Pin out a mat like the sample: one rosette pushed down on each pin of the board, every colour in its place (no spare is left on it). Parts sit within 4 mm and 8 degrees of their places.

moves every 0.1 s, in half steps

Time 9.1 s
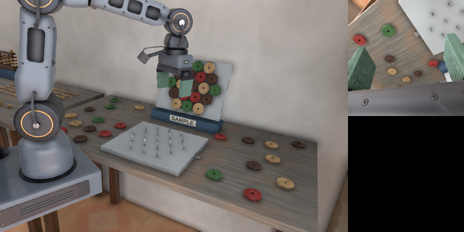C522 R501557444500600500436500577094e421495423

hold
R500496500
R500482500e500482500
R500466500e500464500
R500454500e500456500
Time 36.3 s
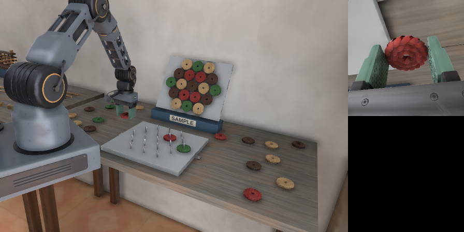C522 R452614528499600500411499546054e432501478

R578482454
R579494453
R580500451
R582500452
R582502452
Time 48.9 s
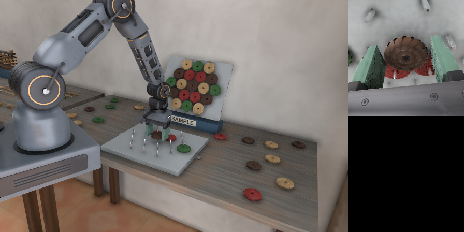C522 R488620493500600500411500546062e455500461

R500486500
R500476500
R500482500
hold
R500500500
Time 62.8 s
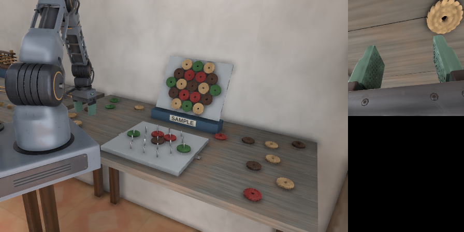C522 R403613529500600500411500546067e407497477

R422542531
R448550520
R473548511
R491530503
hold
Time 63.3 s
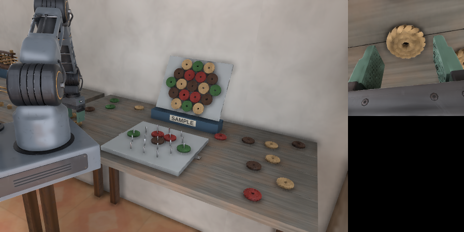C522 R390624534500600500411500546067e400507485

hold
hold
R503514499
R501528498
R501528498
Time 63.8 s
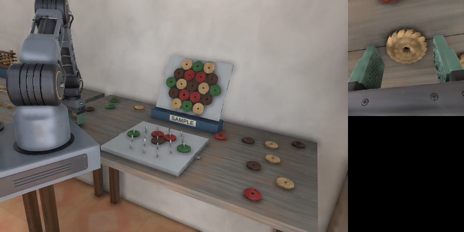C522 R390627533500600500411500546067e400509486

R500520500
R500510500
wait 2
R500500500500500500460
R500500500500500500460
R500500500500500500460
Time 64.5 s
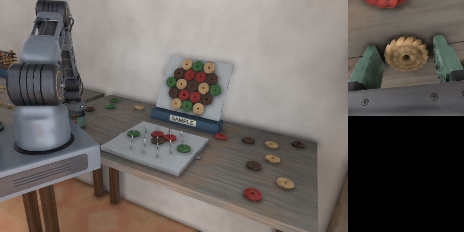C522 R390630534500600500411500546067e400511487

hold
R500500500500500500460
R500500500500500500490
R501496498500500500490
R501478498500500500490
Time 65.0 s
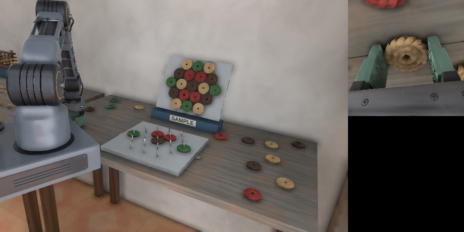C522 R390630533500600500411500546055e400510487

R504456498
R520436485
R540428470
R559442453
R571466442
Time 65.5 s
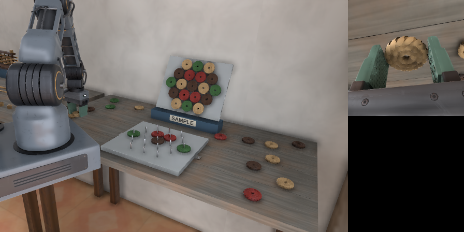C522 R398614527500600500411500546055e405497477

R579486438
R583496436
R582500435
R582500435
R582500435
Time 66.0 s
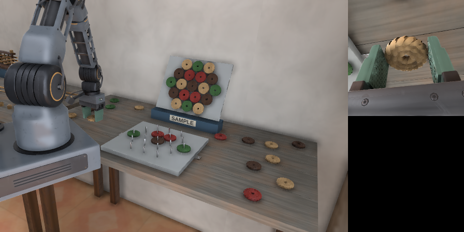C522 R421612510499600500411499546055e417489468

R583500436
R583500436
R582500435
R582500435
R583502436
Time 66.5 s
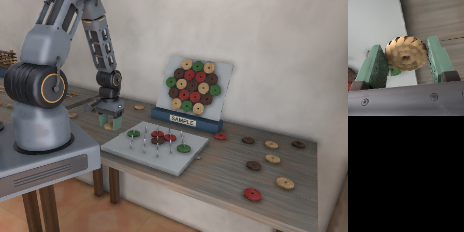C522 R441612494499600500411499546055e430485460

R583504436
R580506437
R567510449
R548512463
R525508481
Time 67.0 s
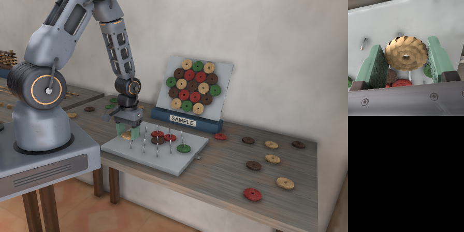C522 R462614477499600500411499546055e441486453

R509504494
hold
hold
R502512501
R500524500
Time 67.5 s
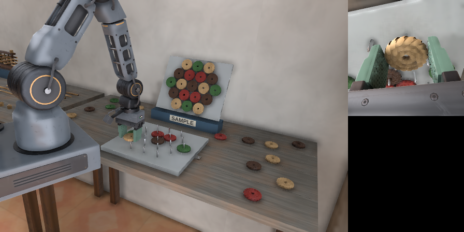C522 R463616476500600500411500546055e443487454

R500524500
R500518500
R500516500
R500516500
R500516500
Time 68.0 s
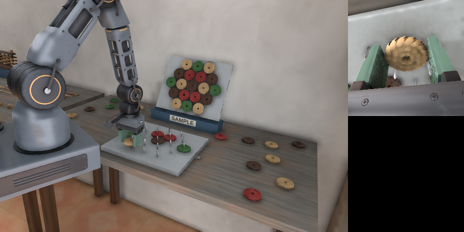C522 R463620476500600500411500546055e446490457

hold
hold
hold
R500504500500500500510
R500500500500500500507
hold
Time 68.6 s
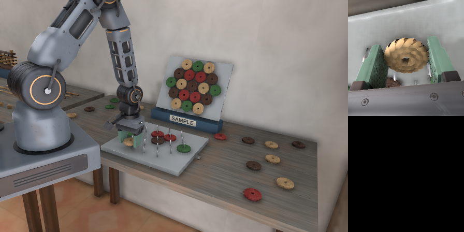C522 R463621476500600500411500546055e446491457

hold
hold
R500496500
R500482500
R500472500
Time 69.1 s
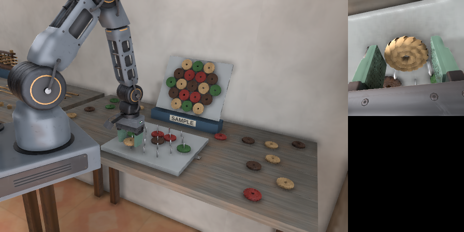C522 R464619477500600500411500546062e445489456

R500480500
R502492501
hold
hold
R500500500500500500476
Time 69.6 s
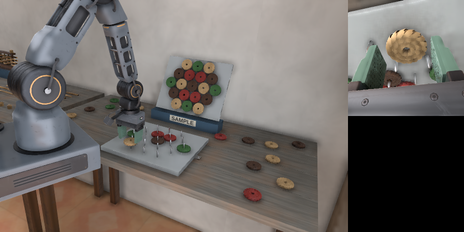C522 R464616477500600500411500546062e443488454

hold
hold
hold
hold
hold
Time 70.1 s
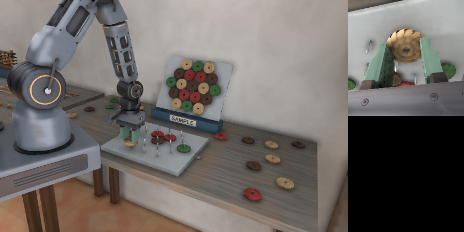C522 R464616477500600500411500546038e443488454

R500504500
R500518500
R500532500
R498540499
R498548499
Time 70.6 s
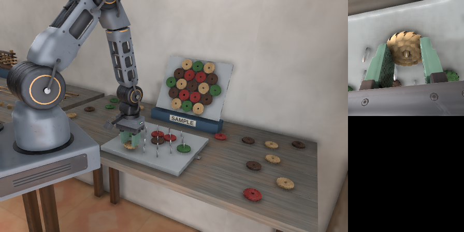C522 R464622477500600501411500546038e446491457

R498542499
R498530499
hold
hold
R498490499500500500530
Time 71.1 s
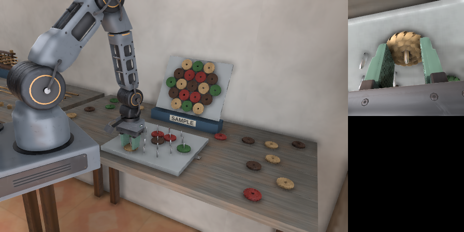C522 R463624477500600500411500546038e448493459

R493458500
R464442517
R431450533
R417470547
R412488553
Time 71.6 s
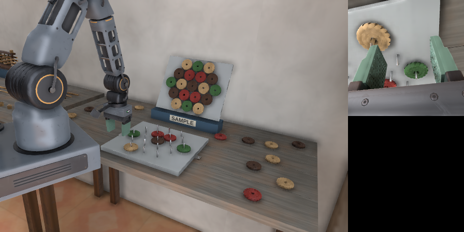C522 R449613484500600500411500546064e434485456

R411496558
R411498562
R412500563
R413502562
R412500561
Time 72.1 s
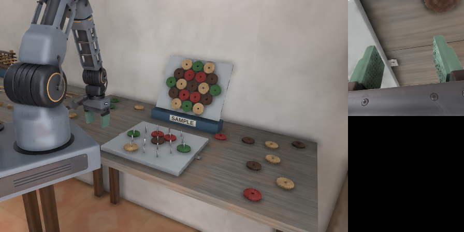C522 R424613501501600500411501546068e420486464

R409500558
R406500552
R403500545
R400502535
R399508527
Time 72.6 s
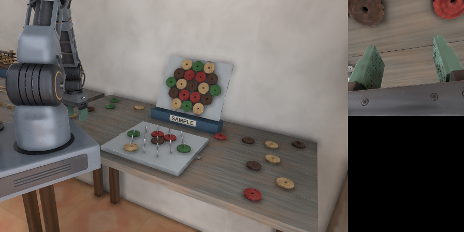C522 R398613513501600500411501546068e406490470

R401524517
R409540508
R436548502
R464548499
R486530500
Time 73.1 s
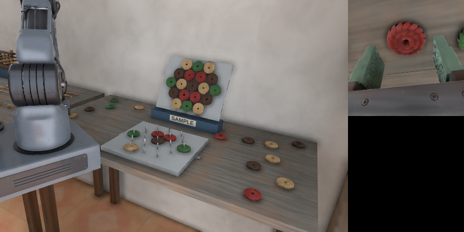C522 R380624514501600500411501546068e393499476

R496510499
hold
hold
R501516498
R502530497
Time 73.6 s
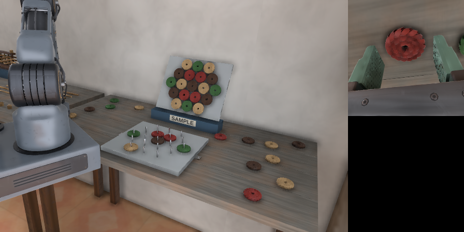C522 R380627513500600500411500546068e393500478

R504528498
R503518499
R500510500
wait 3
R501500498500500500460
R501500498500500500460
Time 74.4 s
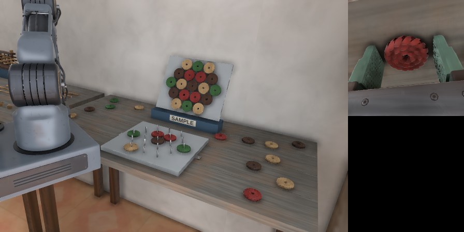C522 R380630513500600500411500546068e392504480

R500500500500500500460
hold
hold
R500500500500500500460
R500500500500500500490
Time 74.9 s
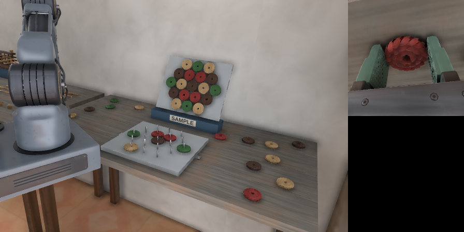C522 R380630513500600500411500546053e392504480

R500500500500500500490
R500488500500500500490
R500468500
R514446497
R537430496
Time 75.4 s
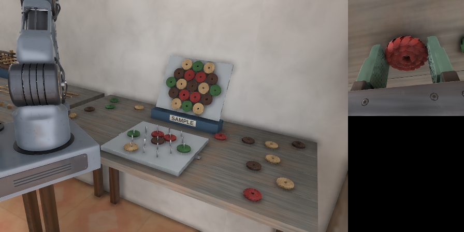C522 R381624513500600500411500546053e394499477

R561434496
R582454494
R593474489
R598490485
R599498483
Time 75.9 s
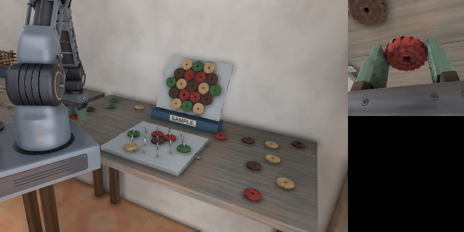C522 R404612511500600500411500546053e408489469

R599500481
R598500478
R599502473
R600502472
R597502470
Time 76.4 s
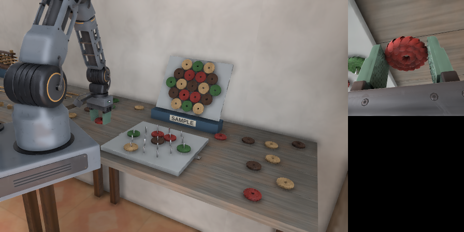C522 R431612505499600500411499546053e423488466

R596500467
R596500464
R595502461
R593502460
R591502456498500499500
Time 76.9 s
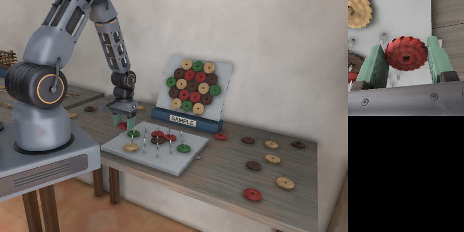C522 R457612495499600501411499546053e436488460

R591504453
R580508458
R562514467
R538512477
R517506490
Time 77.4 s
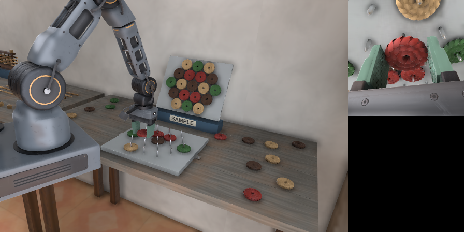C522 R475615485500600500411500546053e447491456

hold
hold
R499514502
R499526502
R499526502
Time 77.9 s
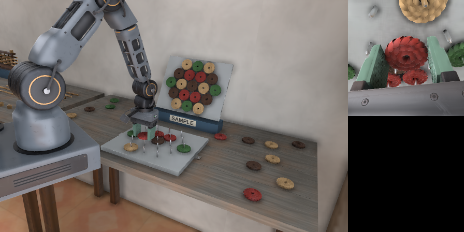C522 R476618485500600500411500546053e449493457

R500518500
R500516500
R500516500
R500516500
hold
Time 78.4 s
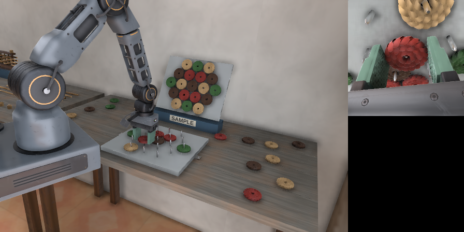C522 R476621485500600500411500546053e451495459

hold
hold
R500502500500500500510
R500500500500500500509
hold
hold
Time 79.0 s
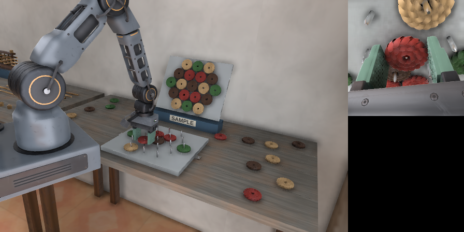C522 R476621485500600500411500546058e451495459

hold
R500498500
R500486500
R502476501
R500482500
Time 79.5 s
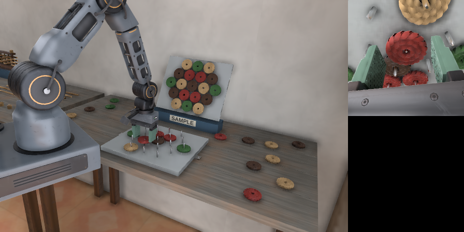C522 R476618485500600500411500546062e449493458

hold
hold
hold
R500500500500500500476
hold
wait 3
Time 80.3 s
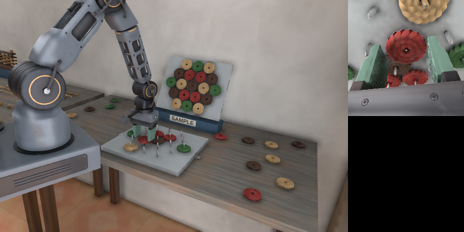C522 R476618485500600500411500546050e449493458

hold
hold
hold
R500506500
R500520500
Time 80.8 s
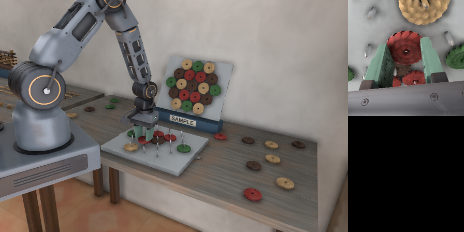C522 R476619485500600500411500546038e449493458

R500528500
R498530499
R498532499
R500526500
R498518499
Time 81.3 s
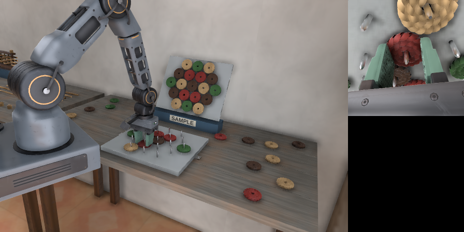C522 R476624485500600500411500546038e452497460

hold
hold
R498486499500500500530
R493458503
R471444521
